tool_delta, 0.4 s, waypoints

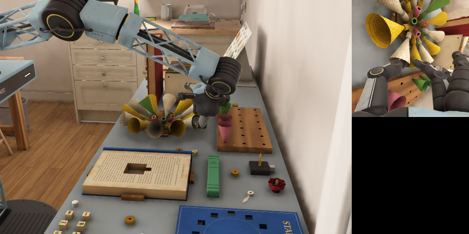R 71 475 1168, -24 69 68, -2 -70 71, 12, tips 0 -20 175, 30 108 169, 0 16 178, -30 108 170. Base. Camera 1379, 0 38 92, 100 0 0

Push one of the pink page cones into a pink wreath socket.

R463537483520491511502t500500500i500515488m500501500r500516487 B500500500
